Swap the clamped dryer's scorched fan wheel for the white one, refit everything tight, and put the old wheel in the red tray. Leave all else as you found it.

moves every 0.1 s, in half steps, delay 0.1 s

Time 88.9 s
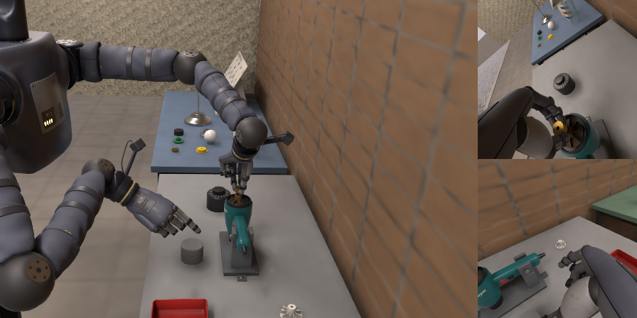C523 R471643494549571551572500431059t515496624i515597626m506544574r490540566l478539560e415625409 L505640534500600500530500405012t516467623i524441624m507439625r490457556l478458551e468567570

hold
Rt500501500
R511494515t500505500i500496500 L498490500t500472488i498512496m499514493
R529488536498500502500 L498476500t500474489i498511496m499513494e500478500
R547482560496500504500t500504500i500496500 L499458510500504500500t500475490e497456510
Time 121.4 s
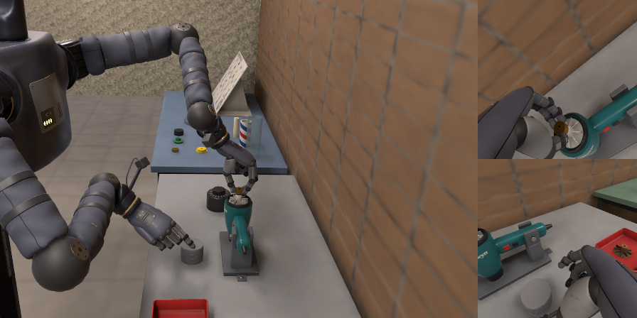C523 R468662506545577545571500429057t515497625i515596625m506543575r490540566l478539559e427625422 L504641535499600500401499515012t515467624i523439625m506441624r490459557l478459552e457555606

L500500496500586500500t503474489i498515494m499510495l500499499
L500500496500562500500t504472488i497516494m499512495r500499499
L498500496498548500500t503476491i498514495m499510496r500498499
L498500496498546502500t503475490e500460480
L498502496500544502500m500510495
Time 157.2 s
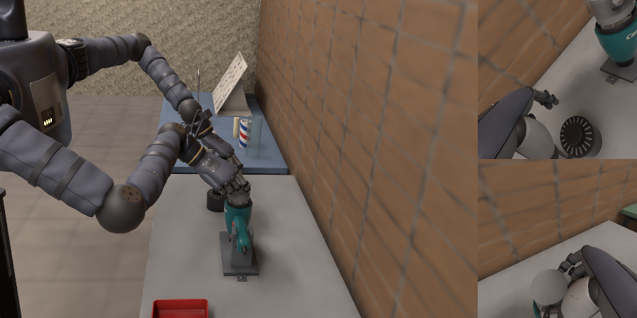C523 R503638532544577546572500431035t515511624i515578625m507545563r490543556l478542551e446612450 L490657586500600500403500523093t515507624i523399625m506399625r490460566l479461560e417571644

R498514502t501527495i503473494 L500558500
R500518502 L500562500
R500516500 L502552502
R498520500 L500540500
R498522500 L500528500
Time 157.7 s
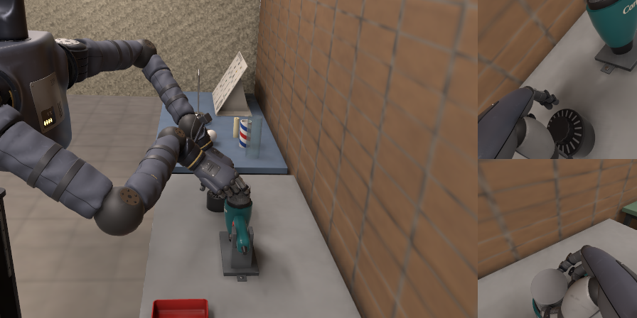C523 R503641532545576546572500431034t515512624i516578625m507545563r490543556l478542551e445614450 L490671586500600500403500523093t515507624i523399625m506399625r490460566l479461560e422576641

R500518500 L500514500
R500512500
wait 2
L502500500
hold
L504500502
hold
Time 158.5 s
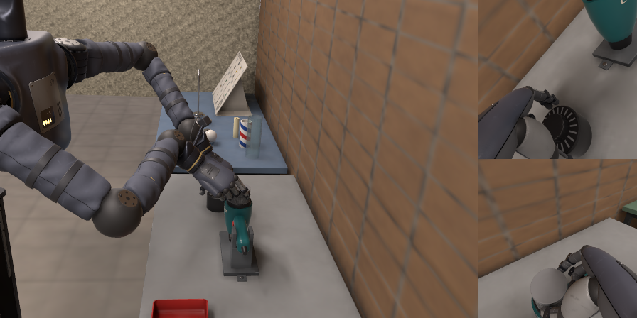C523 R503642532545576547572500431034t516512624i516578625m507545563r490543556l478542551e445615450 L490672586500600500403500523093t515507624i523399625m506399625r490460566l479461560e423577641

hold
Rt500525496i502474494 Li500501500
Rt500512499i501487498 L502500500500498500500t500491500i500510500m500509500
R500510500500498502500t500499500i500500501 Lt500488500i500512500m500512500
Rt500498500i500502500 Lt500490500i500511500m500511500
Rt500497500i500502500 Lt499492500i500504500m500505500
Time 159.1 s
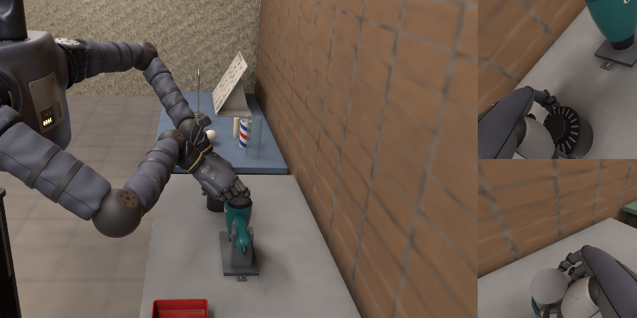C523 R503643532544576547573500431037t516511624i516580626m507545563r490543556l478542551e444615450 L490672586500600500402500522074t516498625i523409625m506408625r490460566l479461560e423577641

R500502502500502500500t500497500i500503500 L500500500500502500500t500502500i500499500m500505500
R498496500t500493500i500509500m500499503r500499502l500499502 Lt500491500i500504500r500500499l500500499
R491480491t499488500i499515500m500499507r500499504l501498503 Lt501480500i500510500m500508499r500500497l501500497
R485462483m500498507r500497505l501498505e508486481 Lt502471498i499514500m500511498
R480454480i500506499m500500506r500499506l500499504 Lm500512498r500500497l501499497
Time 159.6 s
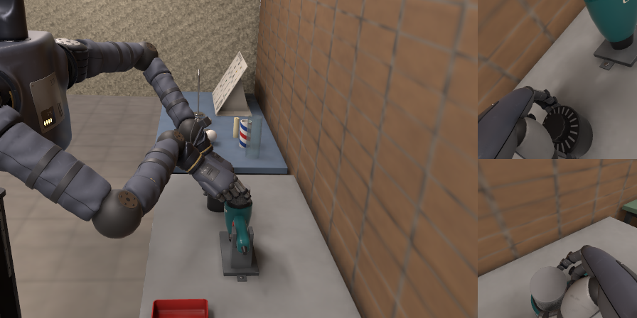C523 R502641531544576547572500431053t515500624i515594626m507543568r490542559l478540553e445614448 L490673587500600500403500523070t515496625i524411625m506412626r490460564l479461558e423577641

R480456480t500499500m500500504 L500496498t502472497i499514500m500513498r500500497l501500497
R483462483m499501503r500501503l500500502 L500476500r500500497l500500498
R489472489r500500502 L500452502r500500497l500500498
R494486495m500500501l501500502 L500430502
Rr500499501 L500426500i498515500r500499497l500499498
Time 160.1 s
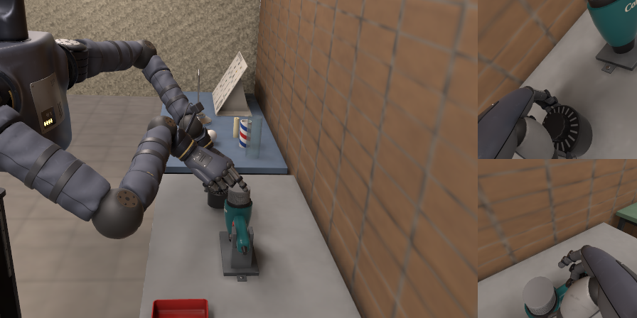C523 R498631527545576547572500431058t515497624i515597625m506544573r490541565l478540558e446612445 L491666587500600500403500523069t516495625i524411625m506412625r490460559l479461554e419574643

L500452498
Rr500500501l500499501 L500484498
Lr499499499l500499499
hold
hold
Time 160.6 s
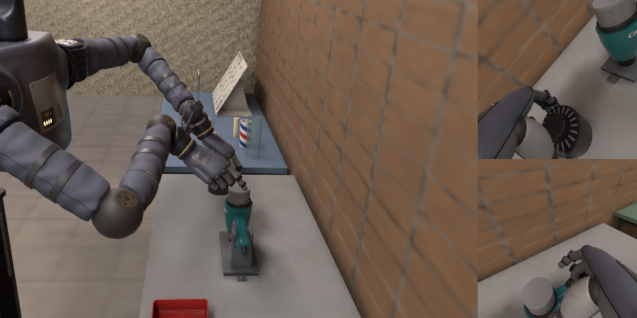C523 R498631527544576547572500431058t515497624i515597625m506543574r490540566l479539560e446612445 L491657587500600500403500523069t516495625i524411626m506412625r490459557l478459552e417572644

Lr500498499l500499499
L498498500
L498500500
L498500500
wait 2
R479502484 L500470500500488500500
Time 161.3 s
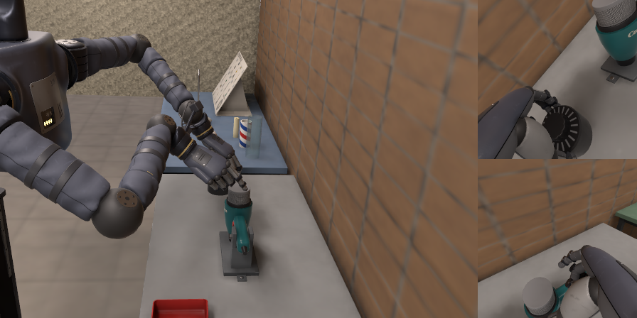C523 R498631527544576547572500431058t515497624i515597625m506543574r490540566l479539560e446612445 L490657587500600500403500523069t516495625i524411626m506412625r490457556l478458551e417572644

R459506467502500498500e487510461 L500438500500474500500e490482505
R440510451504500496500e477514444 L498416496500464500500
R429512442506500496500e469518436 L499410492500462500500
R424514436506500496500e460520433 L501414488500460500500
R427514440504500496500e460518435 L504424482500460500500
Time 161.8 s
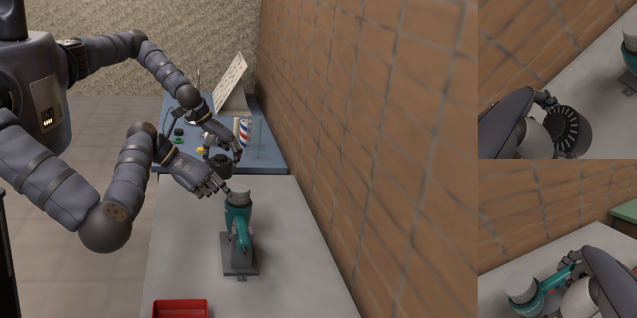C523 R484633516547574549572501431058t515497624i515597625m506543574r490540566l479539560e439616431 L490640586500600500400500496069t516495625i524411626m506412625r490457556l478458551e416567645

R435512449504500496500e463514445 L509436469500460500500
R448510458 L513446459502460502500
R463506469502500498500 L514456447502460502500
R476504478 L517466438500460500500
R487502489 L520478428500460500500
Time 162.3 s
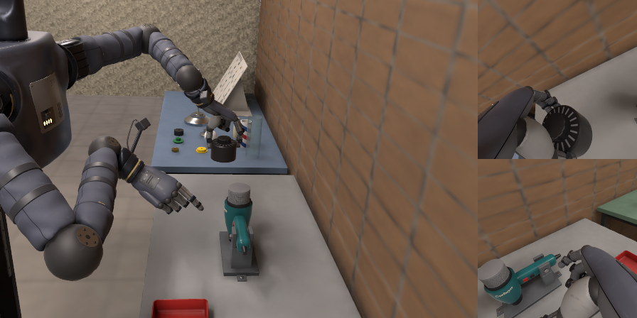C523 R470636505549571551572500431058t515497624i515597625m506543574r490540566l479539560e431619420 L493625576500600500409500460069t516495625i524411626m506412625r490457556l478458551e434561634

L521490418500460500500
R500502500 L523496412500460500500e594490396
L524500408500462500500e583492391
L524498406500462500500e573498385
L522500406500460500500e560494382
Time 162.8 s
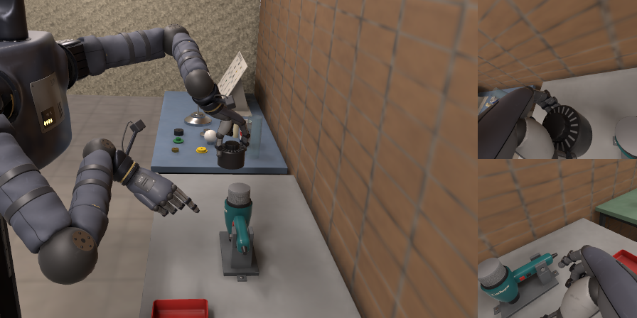C523 R469636504549571551572500431058t515497624i515597625m506543574r490540566l479539560e431619419 L499623553500600500429500429069t516495625i524411626m506412625r490457556l478458551e457559607

L521506414500460500500e548480378
L520514424500462500500e534478385
L512536451500464500500e523504416
L504556478500466500500e516534446
L502556496498474500500e510536471
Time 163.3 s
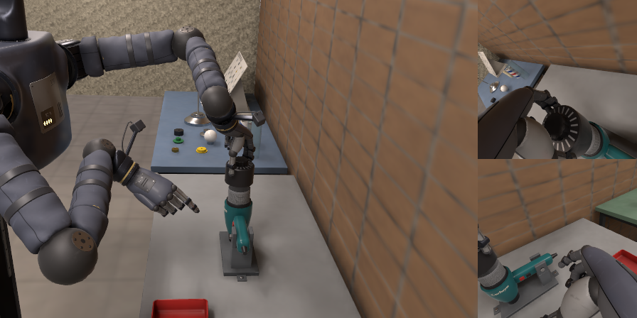C523 R469636504549571551572500431058t515497624i515597625m506543574r490540566l479539560e431619419 L504628535500600501459501409069t516495625i524411626m506412625r490457556l478458551e466559582

L500542502498482498500
L500520502
L498506500500498500500
hold
hold
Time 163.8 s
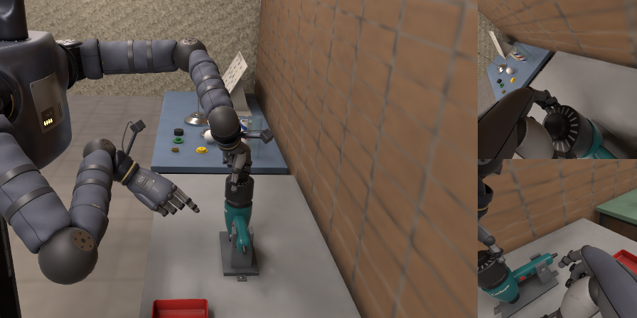C523 R469636504549571551572500431058t515497624i515597625m506543574r490540566l479539560e431619419 L504635535500600500469500405069t516495625i524411626m506412625r490457556l478458551e467563580

L502510500t501467496i499518499m500516498
L502518500t503450488i498527497m500525495
L502518500t504445484i498530496m500527493
L500514500500502500500t505443483i497531495m500528493
L500508500500512500500t504446484i497530495
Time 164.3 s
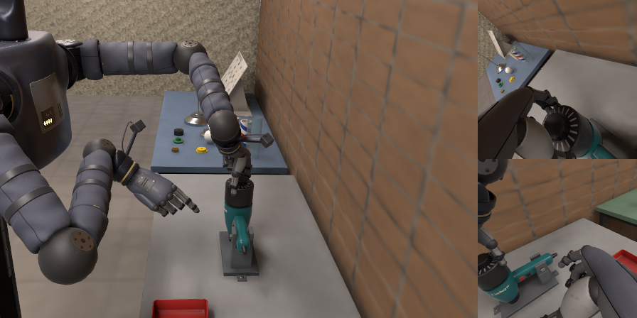C523 R469636504549571551572500431058t515497624i515597625m506543574r490540566l479539560e431619419 L504639534500600500469500405067t515495625i524412625m506412625r490457556l478458551e467565580

L500506500500524500500t504451487i497527496m500525494
L500506500500542500500t503457491i498523498m500521496
L500506500500562500500t503465495i498519499m500517497r500499499
L500506500500586500500t502474497i498514499m501513498l500500499e485472557
L500506500500604500500t502483499i498510500m501509499
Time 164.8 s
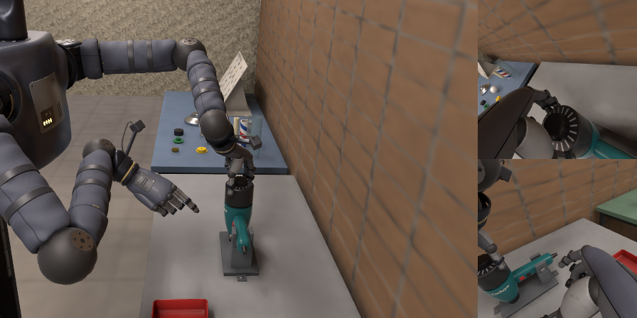C523 R469636504549571551572500431058t515497624i515597625m506543574r490540566l479539560e431619419 L504639535500600500437500423068t515495624i524412625m506412625r490456555l478458551e465561588

L500506500500614502500t502488500i499508500m501506499
L500506500500616502500t501490500i499507500e463484589
L498506498500616500500t501482500i499510500m501509499r500501501l501500501
L496506498500612500500t502468497i499516499m501514498r500501502l501501502e460484572
L496506498500598500500t503454491i498523498m500521496
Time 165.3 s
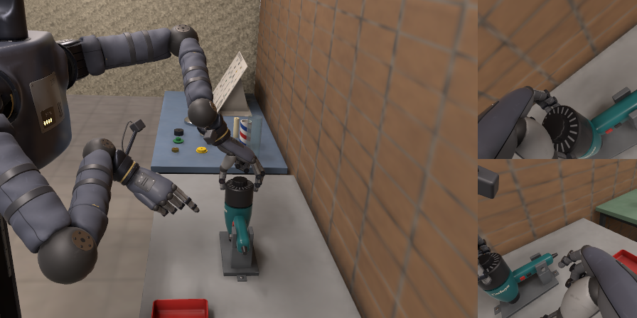C523 R469636504549571551572500431058t515497624i515597625m506543574r490540566l479539560e431619419 L505639535500600501401500513069t515496624i523411625m506412625r490457556l478458550e456556609

L496506498500582502500t504453490i498525498m500523496
L494506499498574502500t503455491i498524498m500522496r500500499l500499500e492456497
L496506500498564502500t503458492i498523498m501521496l500499499
L496506500500552500500t504462494i498521499m501520497e501484492
L498506500500544500500t504466495i498519499m501517498e499528514
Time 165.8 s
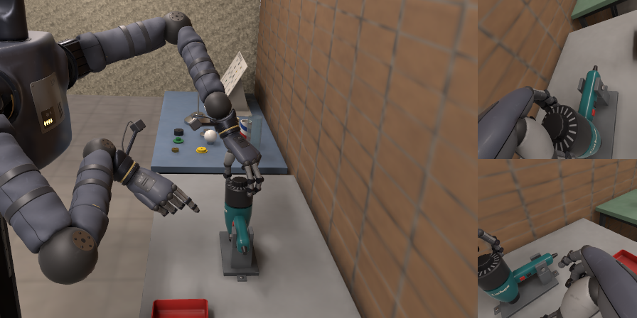C523 R469636504549571551572500431058t515497624i515597625m506543574r490540566l479539560e431619419 L505639535500600500432500573068t514495624i523411625m505412625r490457556l478458551e453548610

L496506500500544500500t504470496i499516499m501515498e496560528
L496506500500544500500t503472497m501514498
L496506500500550502500
L496506500500562502500t502473498i498516500
L494506501500572502500i498515500
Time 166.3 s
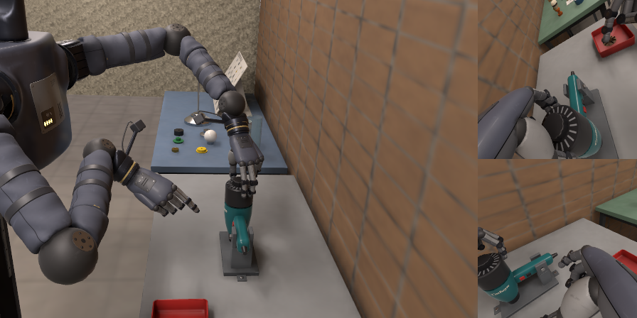C523 R469636504549571551572500431058t515497624i515597625m506543574r490540566l479539560e431619419 L505639535501600501468500595069t515495624i523411625m505412625r490457556l478458551e453564615

L494506501500582502500t502471497i499516499
L496506500500598502500t503464495i499520499m501518498e535542441
L496506502500610502500t504457492i498523498m501521496
L496506502500616500500i498523498e546524400
L496506502500616500500t504458492
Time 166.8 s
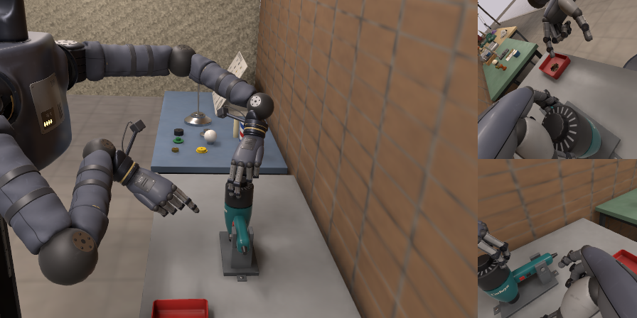C523 R469636504549571551572500431058t515497624i515597625m506543574r490540566l479539560e431619419 L505639534501600500549500587068t515495624i523412625m506412625r490457556l478458551e462574599

L496506502502616502500t504459492i498522498e532506381
L496506502502616502500t503460493m501520497
L496506502502616500500t503463494i498520499m501518497
L496506502502608500500t503465495i498519499m501517498e507496421
L498506502502594502500t503467496i499517499m501515498
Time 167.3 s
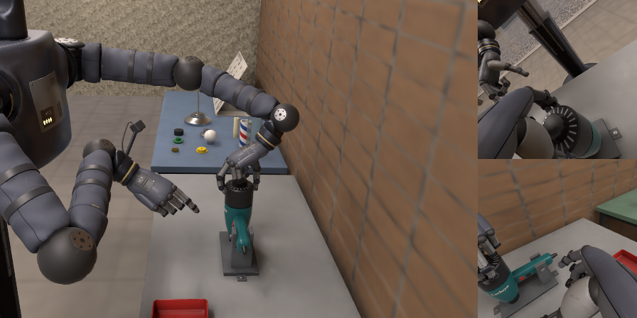C523 R469636504549571551572500431058t515497624i515597625m506543574r490540566l479539560e431619419 L504639534501600499600499501068t515496624i523412625m506413625r490457556l478458551e467574572

L498506504502570502500t502468496i499516499
L498506504502536500500m501514498
L498506504502512500500
Lt502469497i498515500m501513499
Lt501470497i498514499
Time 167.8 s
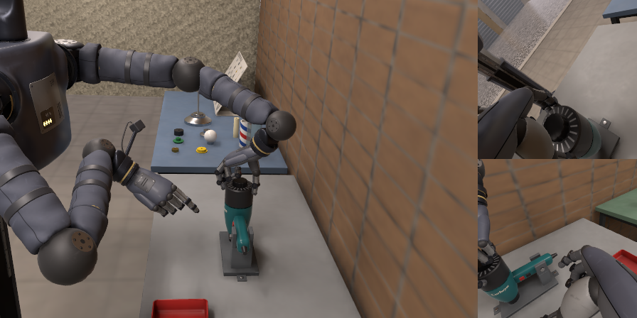C523 R469636504549571551572500431058t515497624i515597625m506543574r490540566l479539560e431619419 L504640534500600500592500461068t516496624i524413625m506413625r490457556l478458551e468574568

Lt501483500i499508500m501507500
L500506504500498500500t500498500i500501500m500501500
L500506502500496500500t500501500i500499500m500499500
L500504502500490500500t500502500i500497500m500497500
L500504502500476500500t501502500i500496500m500496500e501496506
L500502502500454500500t501505500i500493500m500493500r500501502l500501501
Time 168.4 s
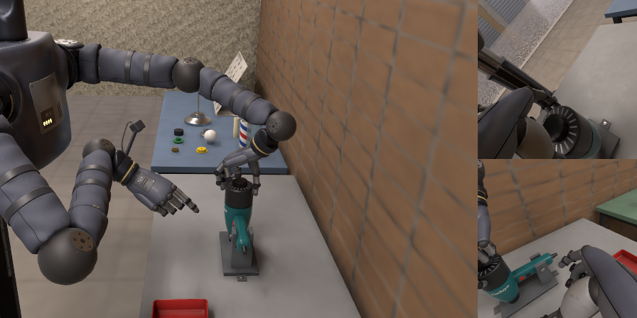C523 R469636504549571551572500431058t515497624i515597625m506543574r490540566l479539560e431619419 L504640534500600500594500466074t515500624i524410625m506411625r490457556l478458551e468574569

L500498502500430500500t500506500i500492500m500492500r500500504l500502504
L500498500500408500500t500504500i500495500r500501503l501503504
L500500502500394500500t500501500r500502506l501501505e488504589
L500500502498388500500t500499500
L500498500498386498500r499500503l500500503e474496617
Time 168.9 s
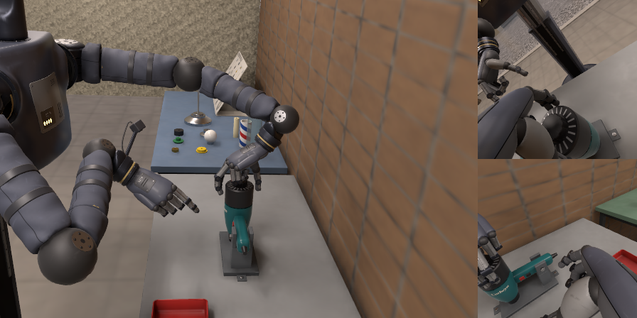C523 R469636504549571551572500431058t515497624i515597625m506543574r490540566l479539560e431619419 L504641535500600501591500541088t515505624i524402625m506402625r490459562l479461556e465575586

L498496500498386498500r500500502
L498496500498386500500r500500502l500500502e459482608
L498498500498386500500
L498500498498394498500r500500501
Re500500500 L498498498500410498500e470454549
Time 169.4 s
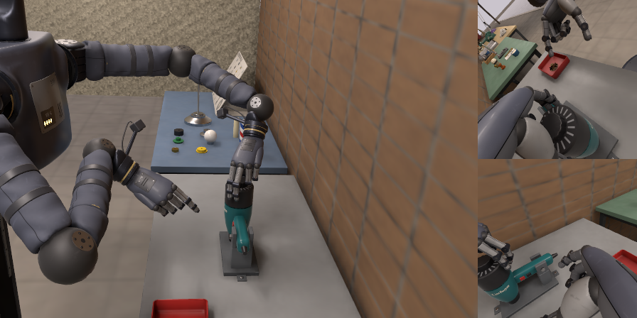C523 R469636504549571551572500431058t515497624i515597625m506543574r490540566l479539560e431619419 L504640535500600501510499599087t515504624i524402625m506402625r490460565l478461559e455570612

L500498498500420500500
L500498498500430500500e494422499
L498500498498442498500
L500498498498452498500e502434478
L498500498500456502500e501462486
